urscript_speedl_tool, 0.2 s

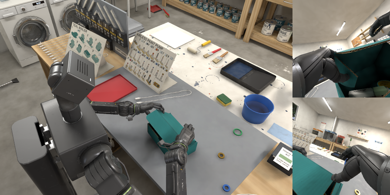R 165 865 664, 1 73 69, 62 -54 57, 56, tips 13 5 104, 18 73 105, 3 74 105, -10 74 102, -23 75 92. L 71 944 844, 80 54 -27, -59 76 -26, 40, tips 12 -14 104, 17 -67 105, 3 -66 105, -11 -66 102, -23 -68 92. Base. Camera 1089, 0 69 72, 100 0 0

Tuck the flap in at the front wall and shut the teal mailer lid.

speedl(in_tool([0.105, 0.003, 0.065, 0.64, 0.07, 0.18]), a=5) # right
rq_move(79) # right
set_thumb([0.000, 0.000, 0.000]) # right
set_index([0.000, 0.000, 0.000]) # right
set_middle([0.000, 0.000, 0.000]) # right
set_ring([0.000, 0.000, 0.000]) # right
set_little([0.000, 0.000, 0.000]) # right
speedl(in_tool([0.000, 0.000, 0.000, 0.00, 0.00, 0.00]), a=5) # left
rq_move(139) # left
set_thumb([0.000, 0.000, 0.000]) # left
set_index([0.002, 0.005, 0.002]) # left
set_middle([0.000, 0.000, 0.000]) # left
set_ring([0.000, 0.000, 0.000]) # left
set_little([0.000, 0.000, 0.000]) # left
set_base([0.000, 0.000, 0.00])
